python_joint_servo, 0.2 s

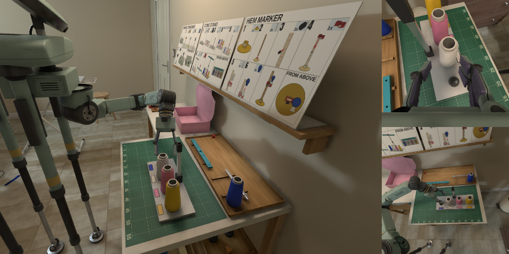R joints -49 81 74 127 71 73 28, 562 -227 109, -15 -61 -78, -97 26 -1, 62. Torso joints 618. Base. Camera 442 -892 549, 29 85 -43, 95 -31 4
arm.servo_j([-0.858, 1.408, 1.295, 2.212, 1.233, 1.277, 0.493])
arm.gripper.move(0.062)
torso.move(0.618)
base.move(0.000, 0.000, 0.000)

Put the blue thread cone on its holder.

arm.servo_j([-0.865, 1.358, 1.273, 2.115, 1.214, 1.262, 0.582])
arm.gripper.move(0.072)
